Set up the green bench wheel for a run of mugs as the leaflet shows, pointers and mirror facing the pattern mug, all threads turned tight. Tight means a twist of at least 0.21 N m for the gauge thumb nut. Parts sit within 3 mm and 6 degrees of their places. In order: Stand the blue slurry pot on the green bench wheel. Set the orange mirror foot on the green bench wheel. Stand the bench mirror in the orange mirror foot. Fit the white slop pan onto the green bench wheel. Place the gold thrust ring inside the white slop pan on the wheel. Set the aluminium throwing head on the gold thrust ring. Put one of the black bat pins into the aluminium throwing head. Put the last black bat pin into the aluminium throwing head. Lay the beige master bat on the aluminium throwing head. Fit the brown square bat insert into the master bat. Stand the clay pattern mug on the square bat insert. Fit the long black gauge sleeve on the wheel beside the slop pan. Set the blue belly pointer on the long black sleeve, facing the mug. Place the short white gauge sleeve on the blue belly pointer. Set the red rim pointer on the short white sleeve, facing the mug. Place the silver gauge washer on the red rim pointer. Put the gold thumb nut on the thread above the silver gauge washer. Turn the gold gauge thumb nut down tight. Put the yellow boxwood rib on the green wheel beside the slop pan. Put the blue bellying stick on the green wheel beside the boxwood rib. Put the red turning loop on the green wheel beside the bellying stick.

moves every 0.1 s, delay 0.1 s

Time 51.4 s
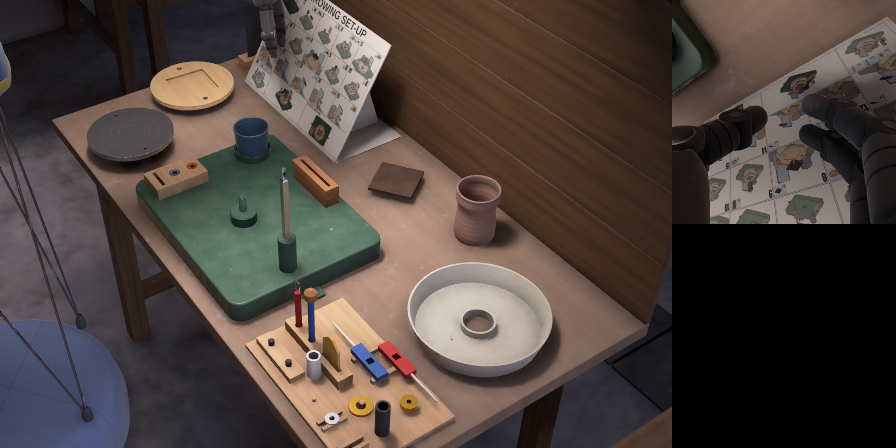C541 R460787750513599493493508599030t500473677i515525678m485526678e464652660

R484490550502485497500
R484491550502485498500
R485491550502485498500e478498537
R484491550503484497500e478499535
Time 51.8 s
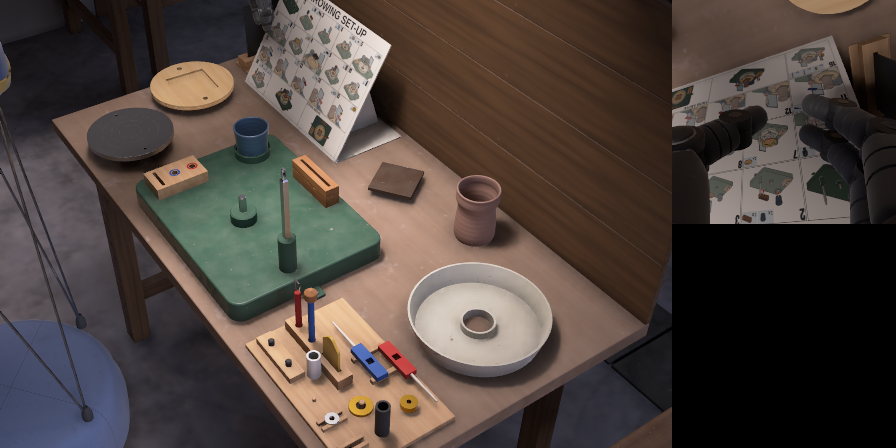C541 R455784769516599498474507596030t500473677i515525678m485526678e455650676

R484491550503484497500e479504532
R484493549502485498500
R485492548502485498500
R487493542503487498500
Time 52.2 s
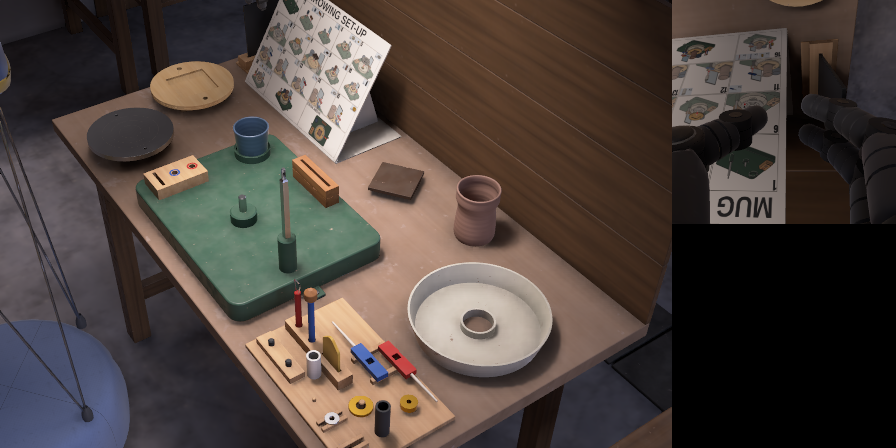C541 R448781791519598504453506588030t500473677i515525678m485526678e445651690

R489494532503490498500
R494496517
R498497505501498499500
hold
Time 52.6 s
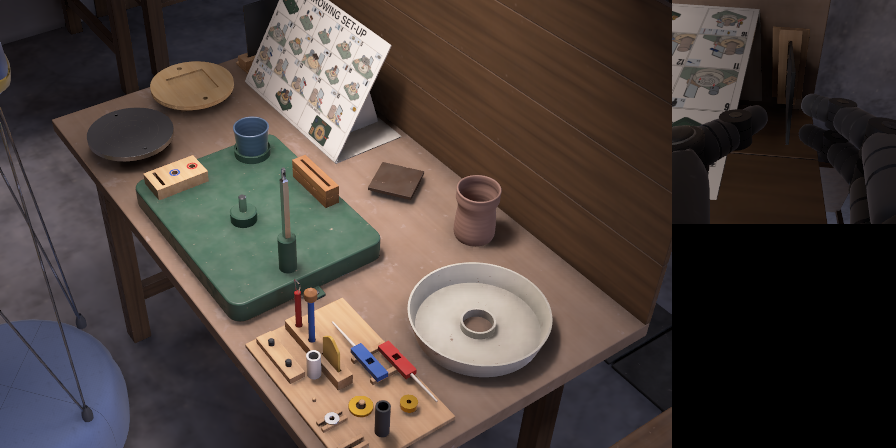C541 R446780800520598508444505583030t500473677i515525678m485526678e441651695

R499499499
R498501500
R498511500
R499522499e497517506
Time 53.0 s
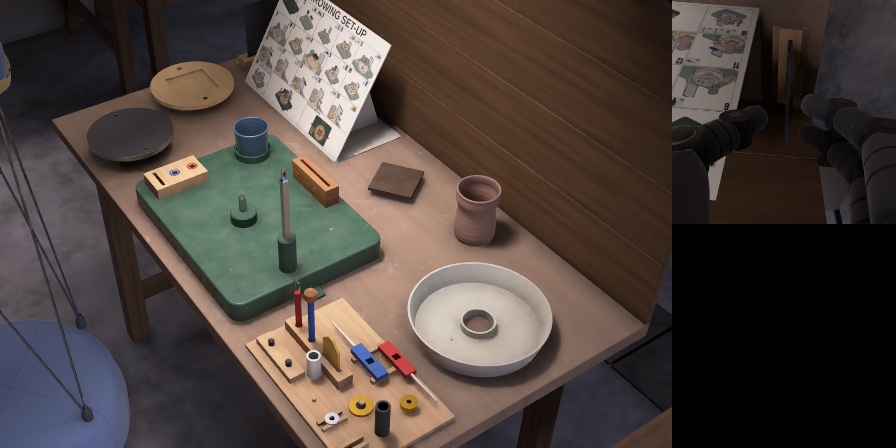C541 R446782799520598508444504583030t500473677i515525678m485526678e441652695

R499528499e497521506
R499527499e496521507
R499524500
R498521499
